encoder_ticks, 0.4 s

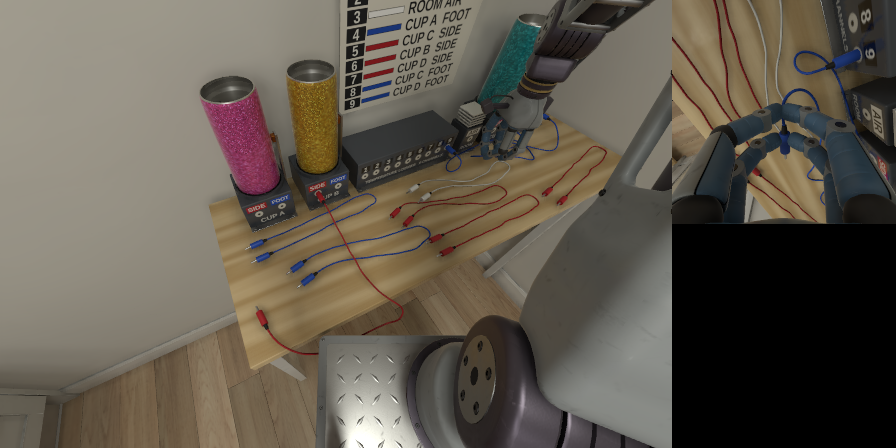R joints 21 29 104 0 47 -26, 805 -198 87, 0 0 -100, 100 8 0, 0, tips 19 -7 145, 18 4 144, -18 11 146, -18 -10 146. Torso joints 353. Base. Head 0 55. Camera 304 190 493, 58 0 -82, 0 -100 0
2291,2374,3236,2045,2579,1752,0,19,-7,145,18,4,144,-18,11,146,-18,-10,146,353,0,0,2048,2048,2672

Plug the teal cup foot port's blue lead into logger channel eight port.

2248,2356,3286,2048,2553,1210,0,18,8,137,18,-17,131,-18,-17,130,-18,18,131,353,0,0,2048,2048,2671
